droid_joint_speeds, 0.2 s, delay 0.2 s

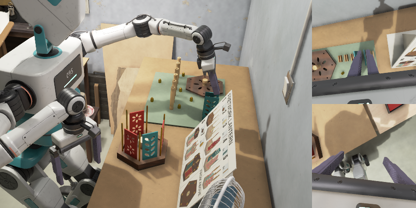R joints 99 73 -74 129 -72 107 -91, 319 -299 148, 0 0 -100, -50 -87 0, 128. L joints 109 27 -100 56 90 -84 35, 675 264 183, 33 10 -94, 12 -99 -6, 15. Torso joints 264. Base. Camera 735 -1008 948, -20 80 -56, 96 27 4

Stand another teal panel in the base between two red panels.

[0.00, 0.00, 0.00, 0.00, 0.00, 0.00, 0.00, 0.00, -0.23, 0.12, -0.02, 0.22, -0.16, 0.23, 0.15, 0.88, -0.001, 0.000, 0.000, 0.00]
